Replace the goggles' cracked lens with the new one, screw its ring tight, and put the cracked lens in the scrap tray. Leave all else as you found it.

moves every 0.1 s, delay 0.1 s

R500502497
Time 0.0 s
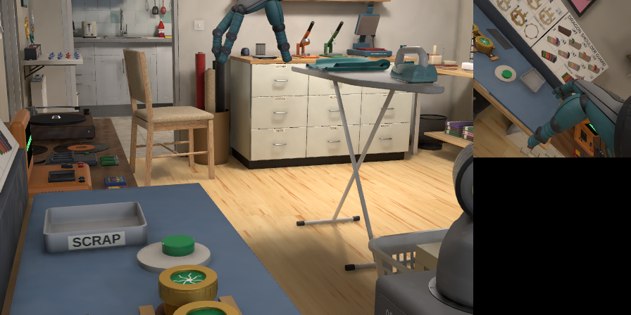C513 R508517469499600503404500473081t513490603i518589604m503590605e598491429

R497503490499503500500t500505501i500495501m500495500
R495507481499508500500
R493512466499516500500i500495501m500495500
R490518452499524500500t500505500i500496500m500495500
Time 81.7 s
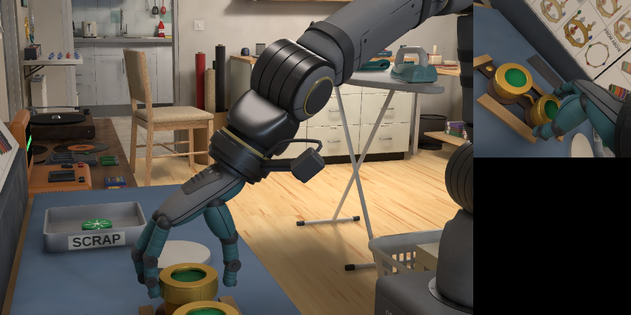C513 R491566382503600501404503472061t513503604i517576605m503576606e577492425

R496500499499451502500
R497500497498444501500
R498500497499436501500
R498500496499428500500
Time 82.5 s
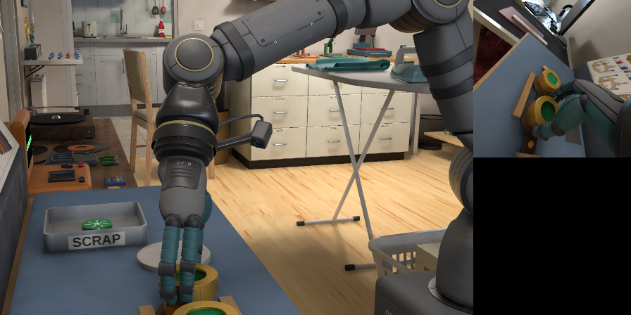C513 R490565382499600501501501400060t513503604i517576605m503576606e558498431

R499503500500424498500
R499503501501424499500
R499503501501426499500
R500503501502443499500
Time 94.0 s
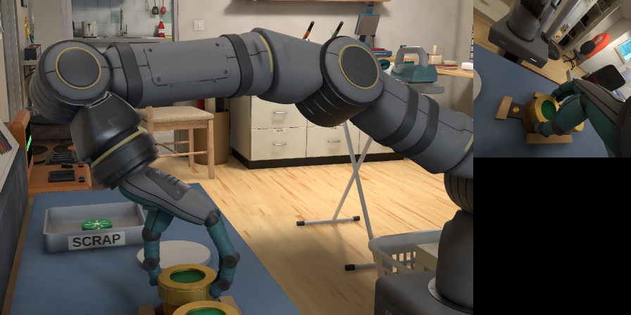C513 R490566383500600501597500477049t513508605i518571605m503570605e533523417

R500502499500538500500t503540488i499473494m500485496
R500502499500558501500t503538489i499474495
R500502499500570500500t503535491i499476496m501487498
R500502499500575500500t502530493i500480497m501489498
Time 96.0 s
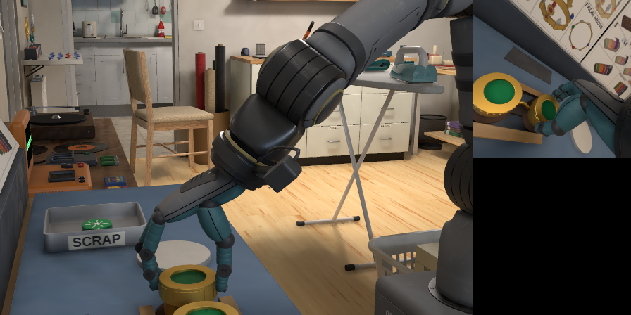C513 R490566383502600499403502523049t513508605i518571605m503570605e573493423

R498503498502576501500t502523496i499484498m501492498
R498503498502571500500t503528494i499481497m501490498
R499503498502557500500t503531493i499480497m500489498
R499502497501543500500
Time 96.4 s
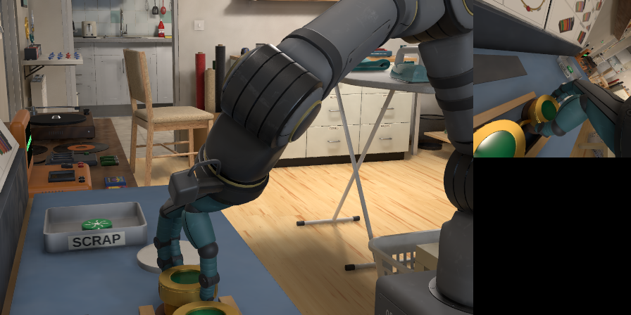C513 R490566383500600499447501585049t512508604i517570605m503569605e559500414

R499502498501532500500
R499502498501528499500t505530494m501490498
R499502498501526499500t506528495i499482498
R498502498501526499500t507527495i499483497m500491498
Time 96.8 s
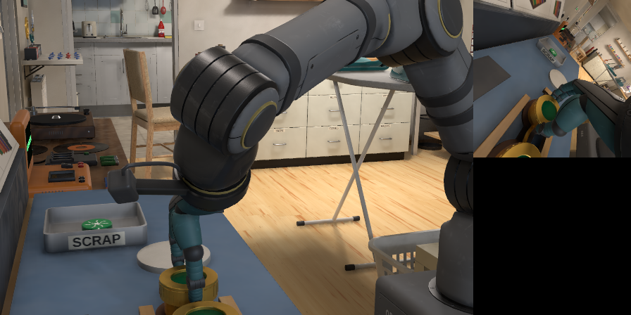C513 R490566383500600500481500598049t511508604i518570605m504570605e552506408

R498502498500525500500t507526496i499484498m500491499
R498502498500524500500t507525496i499485498
R499502497500519500500t509525496m500492499
R499502497501515499500t512524496
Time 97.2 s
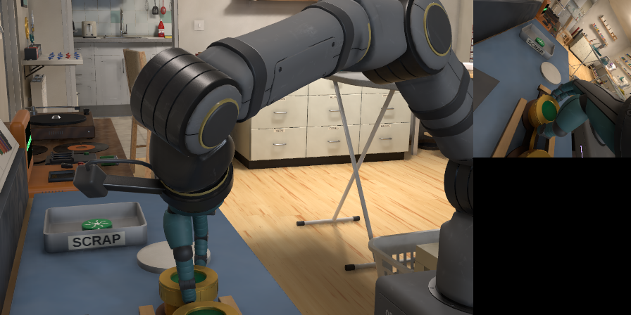C513 R490566383499600500506500600049t507508604i519569605m504570605e548511405

R499501498500496500500i497486498m499491498
Rt515524496
hold
Rt515524496i497485498
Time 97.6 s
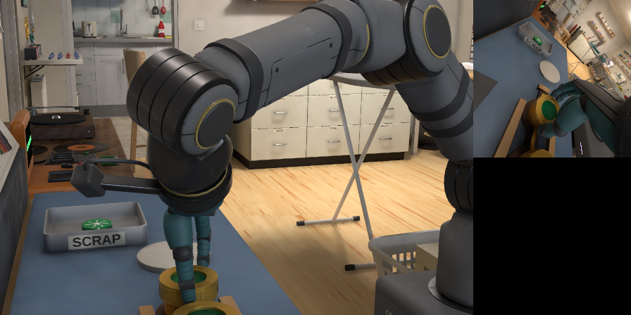C513 R490566383499600500505500600049t508508604i519570605m503570605e548511405

hold
Rt509515499i498491499m500495499
Rt501503500i500498500m500499500
Rt500499500i500501500m500501500
Rt500499500i500501500m500502500
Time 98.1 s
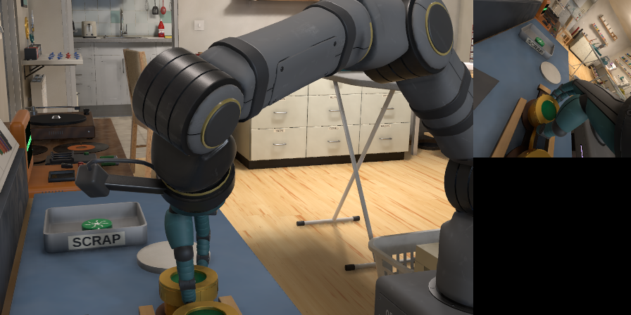C513 R490566383499600500503500600051t508507604i518571605m503570605e548510405

R499501498t501499500i500502500m500502500
Rt501498500i500503500m500503500
Rt502493500i500507500m500506500
Rt503494500i500505500m500504500
Rt503497500i499502500
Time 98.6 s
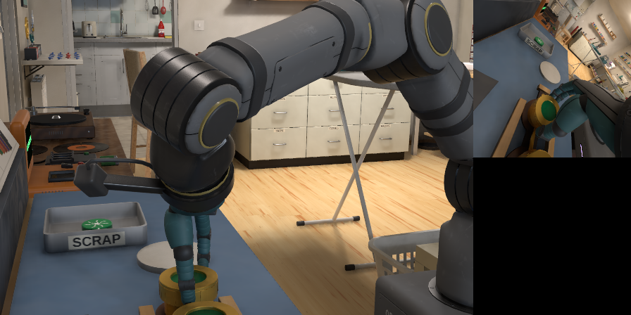C513 R490566383499600500505500600058t509503604i519575605m503574605e548510405

Rt502501500
R498498497
R498490497t501501500
R499481497500497500500t501501500
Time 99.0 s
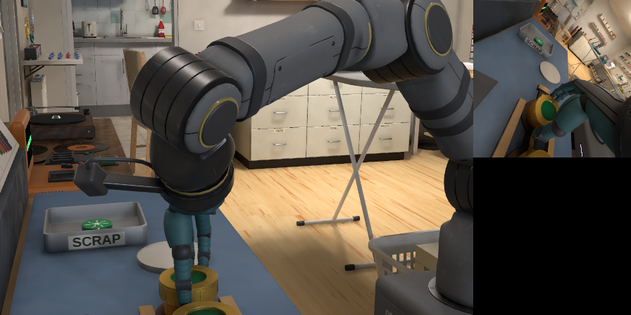C513 R490566383499600500505500600063t512501604i518577605m503576605e548510405

R500473498500489500500
R501470498500478500500
R503469499501464500500
R505470500501453500500
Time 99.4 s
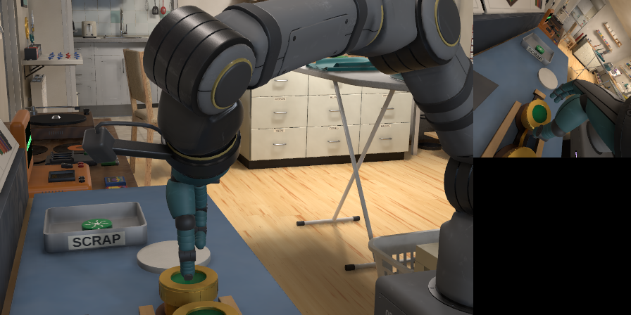C513 R491558383499600499492501600062t512502604i518577605m503576605e551508406

R507471500501447500500
R509471500501444500500
R510472500501443500500
R511473501501443500500
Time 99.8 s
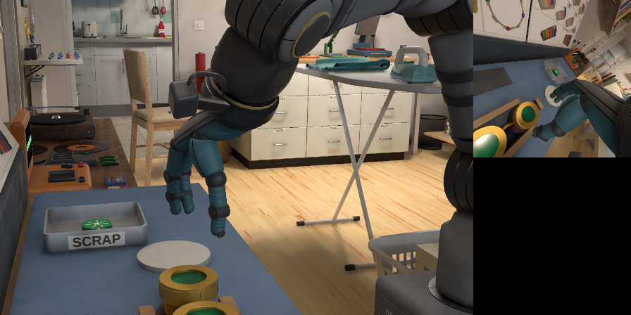C513 R493548384500600499440500580062t512502604i518577605m503576605e563498414

R512474501501443499500
R511477501501450500500
R507484500501466500500
hold
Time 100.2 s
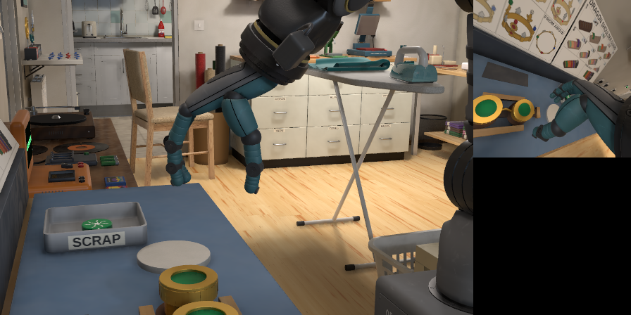C513 R497540385500600500406500534062t512502604i518577605m503576605e580491424

hold
hold
R499502497500499499500
hold
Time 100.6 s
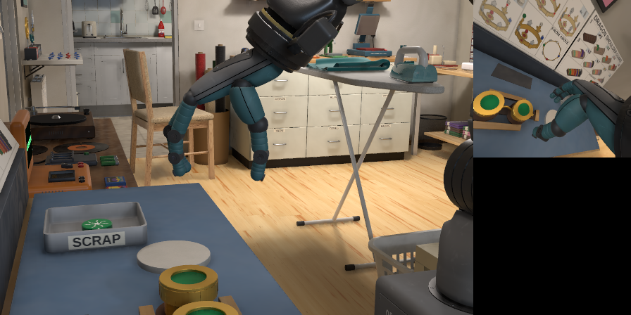C513 R497538385499600500403499524062t512502604i518577605m503576605e585491425

hold
hold
hold
hold
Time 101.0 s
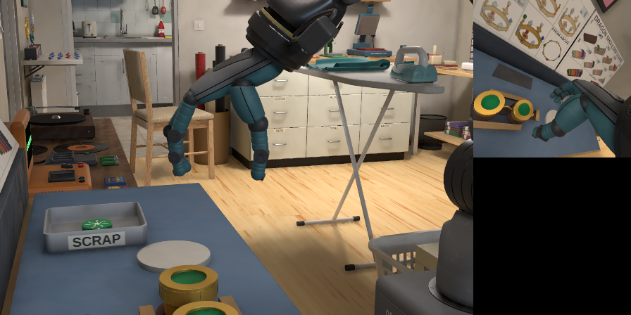C513 R497538385500600500403500524062t512502604i518577605m503576605e585491425

hold
hold
hold
hold
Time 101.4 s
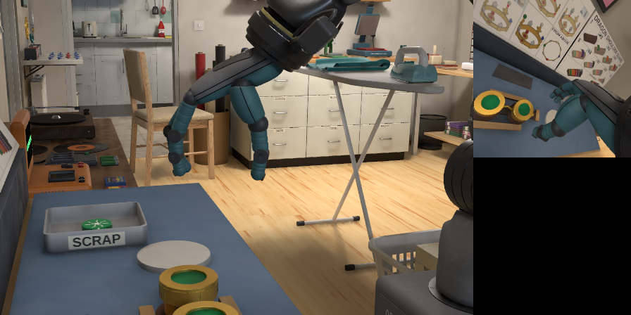C513 R497538385500600500403500524062t512502604i518577605m503576605e585491426

done
